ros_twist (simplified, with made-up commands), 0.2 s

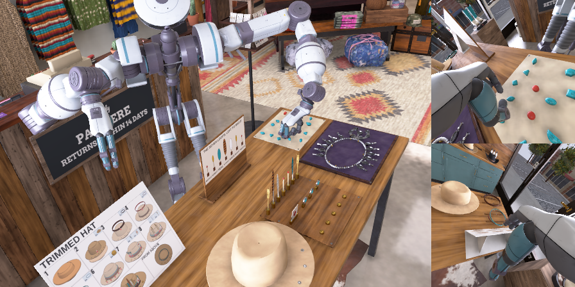R 720 -325 388, 0 0 -100, 100 0 0, 119, tips 21 -14 152, 30 130 154, 6 130 155. L 394 486 25, 0 0 -100, -23 97 0, 9, tips 24 -37 133, 26 -79 135, 8 -54 93. Base. Camera 1797 -196 1067, -81 17 -56, 27 96 -10

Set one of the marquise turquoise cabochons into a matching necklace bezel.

right_twist: {linear: {x: 0.000, y: 0.000, z: 0.000}, angular: {x: 0.00, y: 0.00, z: 0.00}}
right_gripper: {position: 0.119}
right_thumb: {thumb_x: 0.000, thumb_y: 0.000, thumb_z: 0.000}
right_index: {index_x: 0.000, index_y: 0.000, index_z: 0.000}
right_middle: {middle_x: 0.000, middle_y: 0.000, middle_z: 0.000}
left_twist: {linear: {x: -0.012, y: -0.005, z: -0.017}, angular: {x: 0.00, y: 0.00, z: 0.00}}
left_gripper: {position: 0.009}
left_thumb: {thumb_x: 0.000, thumb_y: 0.000, thumb_z: 0.000}
left_index: {index_x: 0.000, index_y: 0.000, index_z: 0.000}
left_middle: {middle_x: 0.000, middle_y: 0.000, middle_z: 0.000}
cmd_vel: {linear: {x: 0.000, y: 0.000}, angular: {z: 0.00}}
